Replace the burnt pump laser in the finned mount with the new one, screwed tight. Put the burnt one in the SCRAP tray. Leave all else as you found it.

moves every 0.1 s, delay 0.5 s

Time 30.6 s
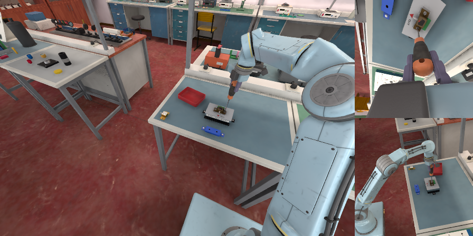C549 R567604379502600501470500595030e576546297

R494500504499552500500
R495500505499552500500
R496500506499553500500
R497500506499553500500e493505507
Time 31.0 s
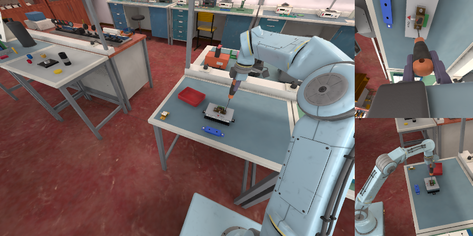C548 R565603379502600500524500597030e572545298

R498500507499554500500
R500501507499554500500
R501501507500555500500
R503500506500555500500
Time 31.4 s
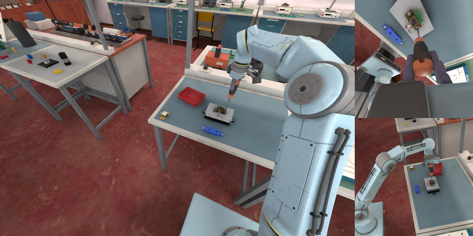C548 R563603381501600498587500550030e566546300

R504499506499554500500
R505500505499555500500
R506501504499555500500
R507501502499554500500
